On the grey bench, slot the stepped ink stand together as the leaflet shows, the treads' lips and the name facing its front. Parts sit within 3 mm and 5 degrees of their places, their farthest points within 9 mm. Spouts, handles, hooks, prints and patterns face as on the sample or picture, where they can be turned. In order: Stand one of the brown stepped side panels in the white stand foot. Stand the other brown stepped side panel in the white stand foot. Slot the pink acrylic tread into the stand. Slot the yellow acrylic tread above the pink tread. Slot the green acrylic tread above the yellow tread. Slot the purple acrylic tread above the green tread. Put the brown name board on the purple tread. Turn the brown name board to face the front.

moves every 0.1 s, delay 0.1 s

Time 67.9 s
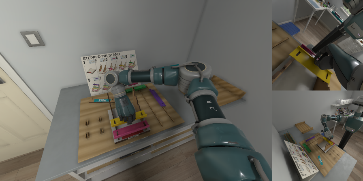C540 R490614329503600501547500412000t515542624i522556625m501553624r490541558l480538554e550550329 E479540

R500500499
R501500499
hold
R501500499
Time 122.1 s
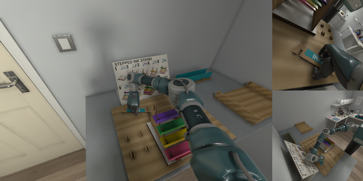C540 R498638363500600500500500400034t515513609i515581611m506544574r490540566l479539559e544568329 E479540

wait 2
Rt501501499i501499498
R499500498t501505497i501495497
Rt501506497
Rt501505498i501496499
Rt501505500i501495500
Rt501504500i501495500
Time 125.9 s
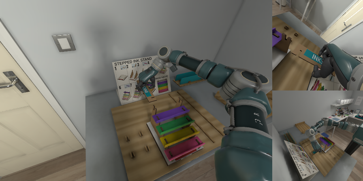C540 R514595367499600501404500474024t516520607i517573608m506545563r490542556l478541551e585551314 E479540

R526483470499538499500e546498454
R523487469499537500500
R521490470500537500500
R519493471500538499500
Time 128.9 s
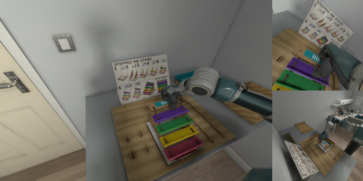C540 R536595340494600499467499594024t516520607i517573608m506545563r490542556l478541551e616559272 E479540

Rt499499500i500501500
Rt498498501i499502500
Rt500497501i499503500
Rt500492507i499508505m500499505r500499502l501499504
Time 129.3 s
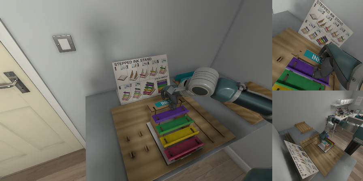C540 R536595340494600499467499594025t515519607i516574608m506545563r490542556l478541551e616559272 E479540

Rt500492508i499507507m500498507r500498506l500499503
Ri500507507m500499507r500500505l501498506
Rm500500506r500499503l500500503
Ri500501501r500500502l500500503
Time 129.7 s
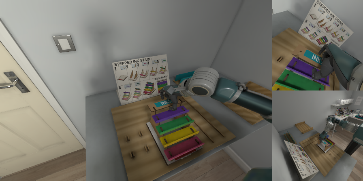C540 R536595340494600499467499594038t515510615i515584616m506543570r490541562l478540556e616559272 E479540

Rr500500502l500500502
Rm500500501r500500502
R499495499m500500501r500500502
R499489499l501500501
R499482499r500500502
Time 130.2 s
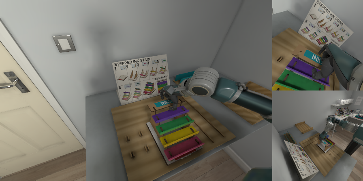C540 R536594340494600499467499594038t515510615i515584616m506543574r490541564l478540558e616559272 E479540

R500478498r500499501
R499481498
hold
hold
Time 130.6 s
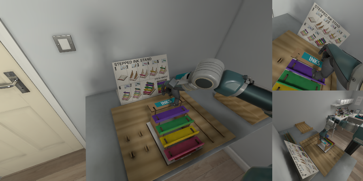C540 R536587340494600499467499594038t515510615i515584616m506543574r490540566l479540559e616558274 E479540

hold
R500499499
Rt500497502i500503503m500500504
Rt501491507i503510508m499502521
Rt501485508i504514508m498523542
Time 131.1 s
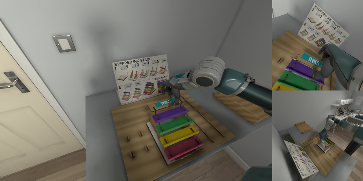C540 R536586340494600499467499594042t515508617i515586618m506543577r490540566l479540559e616558274 E479540

Rt495483505i505517504m500555544
Rt499488501i506510501m501553527
Ri505505499m502536508
Rm501517500
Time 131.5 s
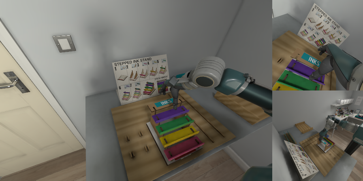C540 R536586340494600499467499594092t513490623i521605624m505589625r490540566l479540559e616558274 E479540

Rt501499500
R499500499499499500500t500502500i500499500m500497499
R499500500497499499500t500504501i500497500m500496500
R498500501494500497500t500507502i500498500m500495500
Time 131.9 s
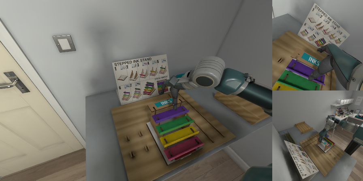C540 R536586340494600499467499594096t515488623i524601626m506604625r490540566l479540559e616558274 E479540

R498500503490500495500t500507501i500501499m500495500
R497501505486499494500i501504498
R497501506484499494500m500495500
R497501506483499493500i501509497m500495500e484488528
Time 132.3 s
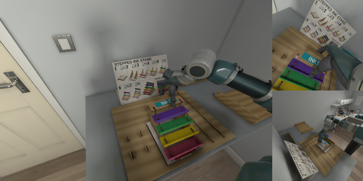C540 R536587342500598482466517593083t515497626i523595627m506596625r490540566l479540559e613555282 E479540

R497501506483499492500t500501499m500495500e482485528
R497501506483499492500t500504500i500508498m500495500e481488528
R497501506483499493500t500505500m500495500e480489526
R497502505483499493500t500505500m500495500
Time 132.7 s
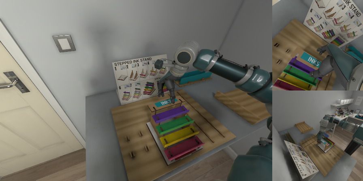C540 R535587343511591459469542585081t515500625i524601626m506590625r490540566l479540559e606550293 E479540

R497501506483499493500t500504500m500495500
R497503505483499493500t500504500m500495500
R497503506483499493500t500504500m500495500
R497503505483499492500t500504500m500495500
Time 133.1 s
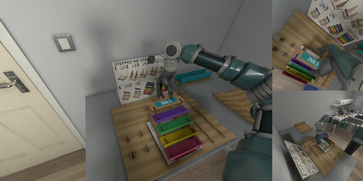C540 R534588345519577439473564572073t515505625i524603625m506584625r490540566l479540559e597546303 E479540

R497502505483499492500t500504500m500495500
R497503505483499493500t500504500m500495500
R498504503485499494500t500504500m500495500e476497518
R499505500487499494500t500504500m500495500e480493513
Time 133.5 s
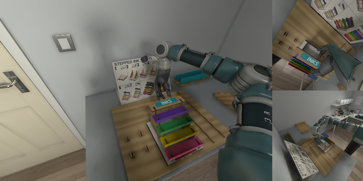C540 R534589347526560424479580556066t515509625i524603625m506578625r490540566l479540559e586545312 E479540

R501505494491499496500t500503500m500495500e490492505
R503506490495500498500t500503500m500495500e499497500
R504506487t500503500m500495500e506499496
R504506487t500503500m500495500e508500495
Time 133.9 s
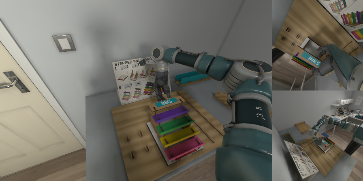C540 R535591345530547417484588544058t515514625i524603625m506571625r490540566l479540559e582543315 E479540

R502504491t500503500m500495500e505500497
Rt500503500m500495500
Rt500503500m500495500
Rt500503500m500495500
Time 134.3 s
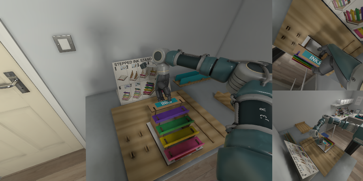C540 R536593342530547417484588544052t515517625i524603625m506565625r490540566l479540559e584543313 E479540

Rt500503500m500495500
Rt500503500m500495500
Rt500503500m500495500
Rt500503500m500494500
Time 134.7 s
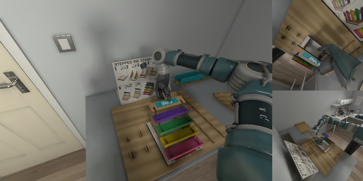C540 R536593342530547417484588544046t515520625i524603625m506560626r490540566l479540559e584543313 E479540

Rt500503500m500494500
Rt500503500m500494500
Rt500503500m500496499
Rt500504500
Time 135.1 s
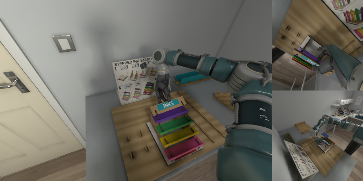C540 R536593342530547417484588544039t515523625i524603625m506553626r490540566l479540559e584543313 E479540

Rt500504500
Rt500504500
Rt500504500
Rt500504500
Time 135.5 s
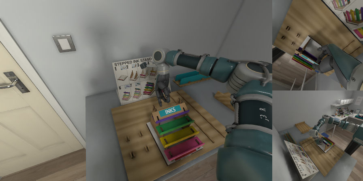C540 R536593342530547417484588544033t515529625i524603625m506551625r490540566l479540559e584543313 E479540

Rt500504500
Rt500503500
Rt500504500
Rt499504500
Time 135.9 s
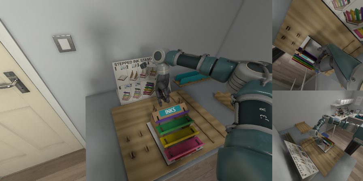C540 R536593342530547417484588544029t516533625i524603625m506551625r490540566l479540559e584543313 E479540

Rt499504500
Rt500504500
Rt500504500
Rt500504500
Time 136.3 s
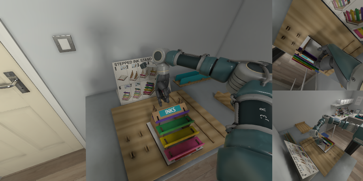C540 R536593342530547417484588544024t515538625i524603625m506551625r490540566l479540559e584543313 E479540

Rt500504500
Rt500504499i500498501m500498500
Rt501513495i500492502m500493497r500500498l500500499
Rt500502500i500497500m500499500r500500501l500499500
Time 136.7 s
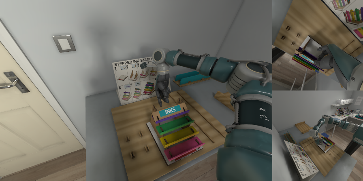C540 R536593342530547417484588544019t515542625i524602626m506551625r490540566l479540559e584543313 E479540

Ri500498499
Ri500499499
Ri500497500
Rt499493500i500480501m500510500
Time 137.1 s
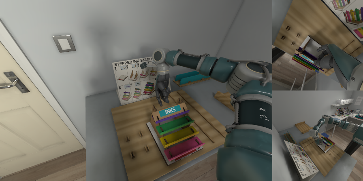C540 R536593342530547417484588544016t516542625i524597625m506551626r491540566l479539559e584543313 E479540

Rt499483499i500473500m500515500
Rt499483499m500517500
hold
Rt500495500
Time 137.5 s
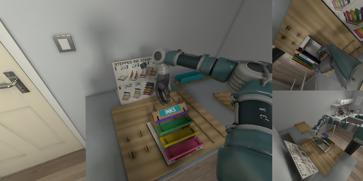C540 R536593342530547417484588544026t515527624i524571626m506567626r491540566l479539559e584543313 E479540

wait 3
Rt500506500i500494500m500494500
hold
Rt500505500i500494500m500494500
Rt500504500i500494500m500494500
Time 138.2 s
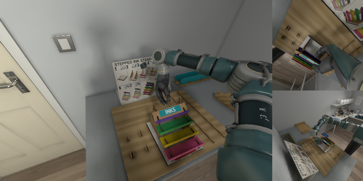C540 R536593342530547417484588544022t515528624i524565626m506565626r491540566l479539559e584543313 E479540

Rt500504500i500494500m500494500
Rt500504500i500494500m500494500
Rt500505500i500494500m500494500
Rt500505500i500494500m500494500
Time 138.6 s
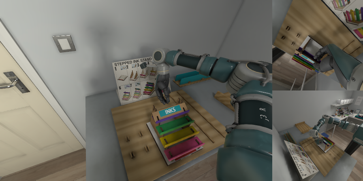C540 R536593342530547417484588544010t515533624i524558626m506558626r491540566l479539559e584543313 E479540

Rt500505500i500494499m500494499
Rt500505500
Rt500505500
Rt500502499r500500499
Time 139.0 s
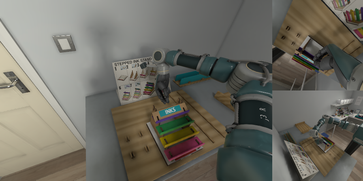C540 R536593342530547417484588544000t515539625i524551625m506551625r491540566l479539559e584543313 E479540

Rt501513495i498493498m499493497r500501498l500501499
Rt503524489i496488495m499488494r500500497l500500498
Rt504528486i496485494m499486492r500500497l501500497
Rt502519491i498490495m499491495r500500497l501501497
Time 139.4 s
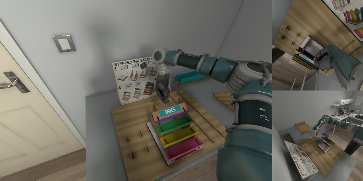C540 R536593342530547417484588544000t515543623i523550625m506549624r491540565l479539558e584543313 E479540

Rt501510496i501494498m498497498r500500497l501501497
Rt500501499i503498499m499501500r499500497
Rt500500499i501500500m499501501r499500497l500500498
Rr500501498
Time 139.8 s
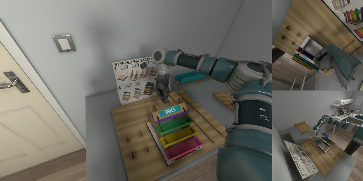C540 R536593342530547417484588544000t515543623i524550625m506549624r491540561l479540555e584543313 E479540

Rl500501499
Ri499499500r500501500l500501500
Rl500500501
Ri499498499m500500499r499500501
Rt499502500
Rr500500501
Rm500499500
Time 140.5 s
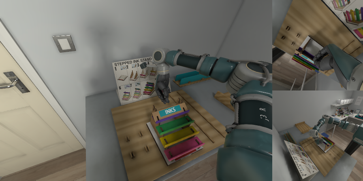C540 R536593342530547417484588544000t515541623i524550625m505550624r490541560l478540554e584543313 E479540

hold
Rm501499500
hold
Rt500503499
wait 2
R501502496503500500500t499500500i500501500m500502500r500500501l501500501
R503505493506500500500t499493501i501508501m500508501r500500502l500500503
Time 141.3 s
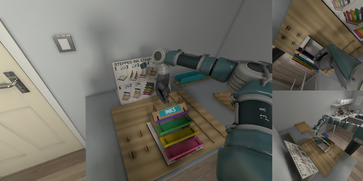C540 R536593342530547417484588544000t515542623i524550625m506550625r490541560l478540554e584543313 E479540

R504506491507500501500t499489501i501513502m500513501r500500504l500500503
R503505492505500501500i500511500m500511500r500501503l500500503
R501503495503500501500t500494500r500500502
R499501497t501498500r500500502
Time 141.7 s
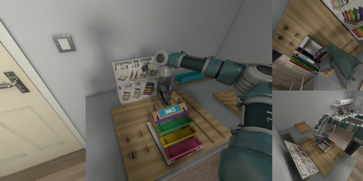C540 R537596340530553421483585550014t514533624i525562626m506561626r490541564l478540558e589544310 E479540

Rl500499501
Rr500499501
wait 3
R501502496
R502504492
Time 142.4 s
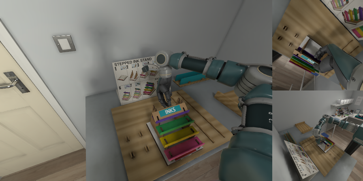C540 R537596340530554421482584551018t515530624i524564625m506563625r490540566l478539559e589544310 E479540

R503506490
R502505491
R502505491499500499500
R502505491
